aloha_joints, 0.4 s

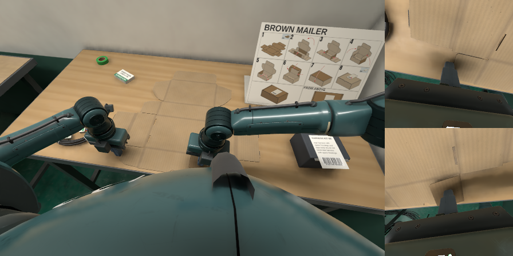R joints 74 16 -105 104 69 -66 92, 347 23 32, 0 15 -99, 0 -99 -15, 0. L joints 14 58 -36 115 54 -88 40, 345 311 12, -1 1 -100, 0 -100 -1, 0. Torso joints 436. Base. Head 9 54. Camera 101 12 554, 58 9 -81, 16 -99 0
[0.242, 1.017, -0.629, 2.006, 0.939, -1.537, 0.699, 0.00, 1.289, 0.283, -1.837, 1.807, 1.211, -1.160, 1.608, 0.00, 0.436, 0.000, 0.000, 0.000, 0.162, 0.944]

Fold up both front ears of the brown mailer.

[0.251, 0.998, -0.638, 2.004, 0.935, -1.545, 0.705, 0.00, 1.290, 0.186, -1.883, 1.710, 1.232, -1.209, 1.619, 0.00, 0.435, 0.000, 0.000, 0.000, 0.163, 0.944]
